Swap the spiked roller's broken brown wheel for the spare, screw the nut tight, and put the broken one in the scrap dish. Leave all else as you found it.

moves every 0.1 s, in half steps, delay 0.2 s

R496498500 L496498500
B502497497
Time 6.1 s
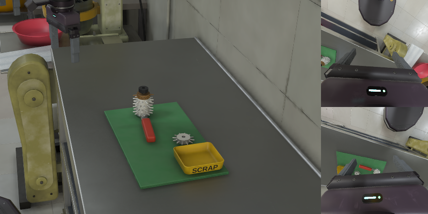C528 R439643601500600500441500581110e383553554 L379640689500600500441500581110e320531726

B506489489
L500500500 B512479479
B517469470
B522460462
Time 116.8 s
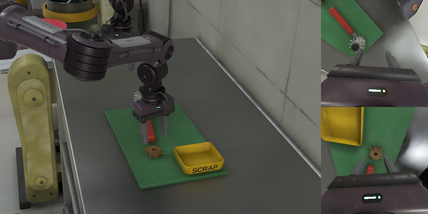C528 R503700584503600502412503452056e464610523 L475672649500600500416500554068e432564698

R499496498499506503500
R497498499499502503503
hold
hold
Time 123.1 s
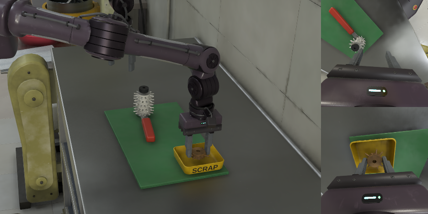C528 R534707573500600501405500470045e472608544 L475672649500600500416500554068e432564698

R496502499
hold
hold
R496498501500500500510
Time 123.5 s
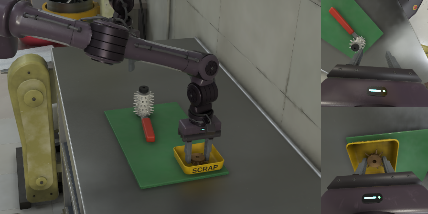C528 R534710573500600501405500470045e472609544 L475672649500600500416500554068e432564698

R496498501500500500508
hold
hold
hold
hold
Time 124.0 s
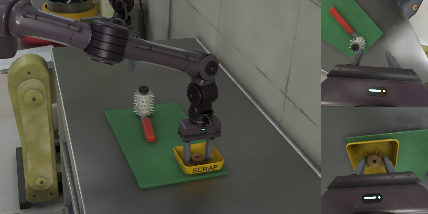C528 R534710573500600501405500470053e472609544 L475672649500600500416500554068e432564698

R496494501
R496478501
R496460499
R490450497
R482450496500502500507
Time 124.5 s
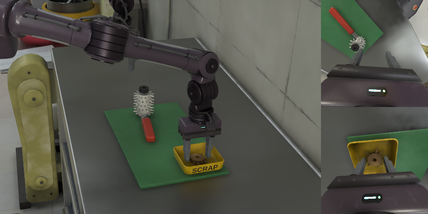C528 R534706573500600501405500470053e472607543 L475672649500600500416500554068e432564698

R461448491
R443448484498500501513e482464443
R438446480e479458442
R436448482500500500516e475456447
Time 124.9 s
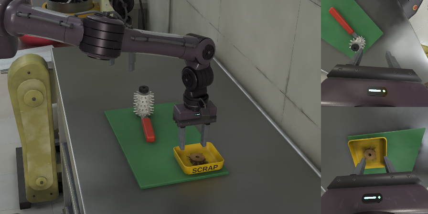C528 R525694570500600500404500470057e469600531 L475672649500600500416500554068e432564698

R448458487e480466461
R465470491e487476481
R477486495e496490495
R487490498e501498502
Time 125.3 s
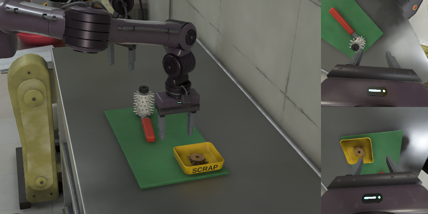C528 R516686567501600501404501471069e463592521 L475672649500600500416500554068e432564698

hold
hold
hold
L496498501
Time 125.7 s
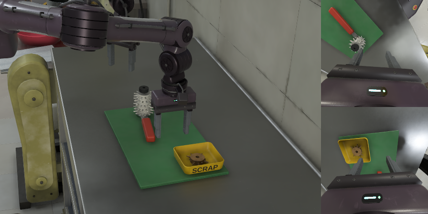C528 R514685567500600500404500471069e463592520 L475672649500600500416500554068e432564698

hold
hold
hold
hold
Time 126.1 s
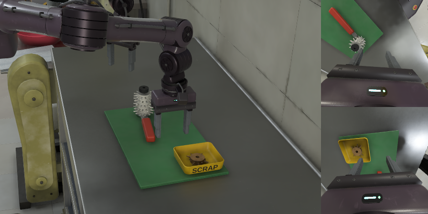C528 R514685567500600500404500471069e463592520 L475672649500600500416500554068e432564698

hold
hold
hold
hold
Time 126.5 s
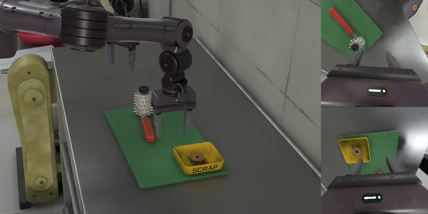C528 R514685567500600500404500471069e463592520 L475672649500600500416500554068e432564698

done
